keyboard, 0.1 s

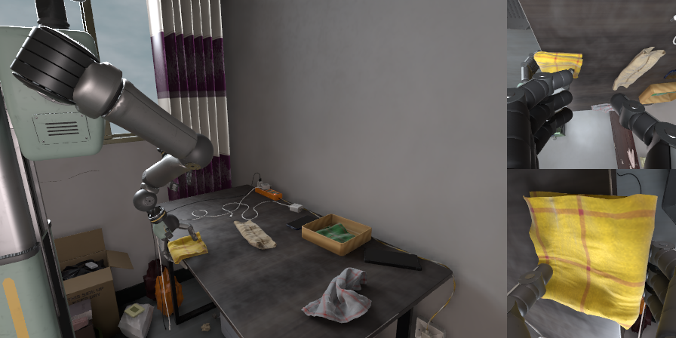R -284 514 942, 40 89 23, -78 47 -43, 84, tips 0 -51 145, 23 51 147, 0 51 147, -23 50 147. L -324 332 1155, 43 78 -46, 83 -14 53, 40, tips 0 30 145, 23 -28 146, 0 -28 147, -23 -27 147. Base. Camera 1255, -1 23 97, 100 4 0

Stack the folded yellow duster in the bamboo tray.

R> d1 r3 x7 thumb 0 -1 0 index 0 -1 0 middle 0 -1 0 ring 0 -2 0
